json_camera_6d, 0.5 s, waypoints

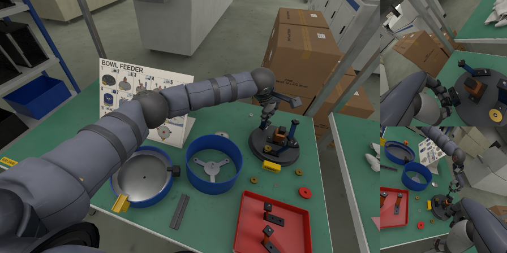R 438 92 330, 0 67 74, -57 -61 55, 23, tips 15 21 124, 15 74 126, 6 44 74, -10 40 66, -21 40 59. L 289 -39 663, 3 67 74, -75 51 -43, 14, tips 15 -31 124, 22 -60 126, 7 -60 124, -10 -43 56, -22 -42 51. Base. Head 20 48. Camera 1439, 0 -67 -74
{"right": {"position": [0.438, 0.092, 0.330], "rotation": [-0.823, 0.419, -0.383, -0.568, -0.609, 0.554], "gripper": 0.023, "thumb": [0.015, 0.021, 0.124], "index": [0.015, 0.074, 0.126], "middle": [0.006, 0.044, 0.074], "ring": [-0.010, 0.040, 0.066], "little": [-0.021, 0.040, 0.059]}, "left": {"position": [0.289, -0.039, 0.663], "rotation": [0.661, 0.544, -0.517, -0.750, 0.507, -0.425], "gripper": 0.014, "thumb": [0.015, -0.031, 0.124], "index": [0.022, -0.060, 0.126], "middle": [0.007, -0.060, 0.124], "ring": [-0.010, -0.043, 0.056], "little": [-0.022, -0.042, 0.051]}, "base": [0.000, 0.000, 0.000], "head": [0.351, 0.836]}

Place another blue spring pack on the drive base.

{"right": {"position": [0.438, 0.092, 0.330], "rotation": [-0.823, 0.419, -0.383, -0.568, -0.609, 0.554], "gripper": 0.023, "thumb": [0.015, 0.021, 0.124], "index": [0.015, 0.073, 0.126], "middle": [0.006, 0.043, 0.074], "ring": [-0.010, 0.041, 0.066], "little": [-0.022, 0.040, 0.059]}, "left": {"position": [0.290, -0.035, 0.666], "rotation": [0.605, 0.583, -0.543, -0.796, 0.460, -0.393], "gripper": 0.001, "thumb": [0.019, -0.059, 0.113], "index": [0.020, -0.041, 0.118], "middle": [0.006, -0.050, 0.119], "ring": [-0.010, -0.042, 0.056], "little": [-0.021, -0.042, 0.051]}, "base": [0.000, 0.000, 0.000], "head": [0.350, 0.836]}
